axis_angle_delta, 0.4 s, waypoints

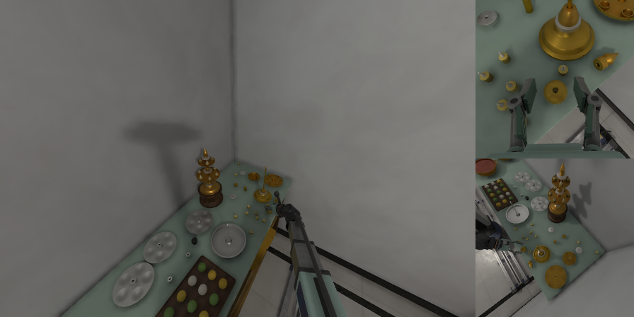R 736 396 67, 47 61 -64, 79 -61 0, 56. Base. Camera 31 216 909, 71 43 -56, 52 -85 0

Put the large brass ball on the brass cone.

position: 0.0 0.0 -4.1
